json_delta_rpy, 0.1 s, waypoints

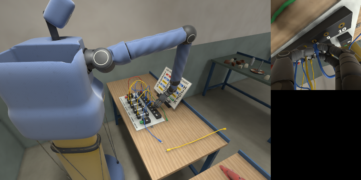R 308 -621 928, -4 64 -77, -94 25 25, 5, tips 0 -16 159, 15 13 162, -15 10 160. Base. Camera -722 -425 1847, 82 -1 -57, -3 -100 -2

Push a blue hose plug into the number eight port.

{"arm": {"position": {"x": 0.5, "y": 1.8, "z": -2.9}, "grip": 0.00, "thumb": {"thumb_x": 0.0, "thumb_y": 2.4, "thumb_z": -1.3}, "index": {"index_x": 0.0, "index_y": -3.8, "index_z": -1.8}, "middle": {"middle_x": 0.0, "middle_y": -0.9, "middle_z": 0.2}}, "base": {"forward": 0.1, "left": -0.3, "turn_left": 0.0}}
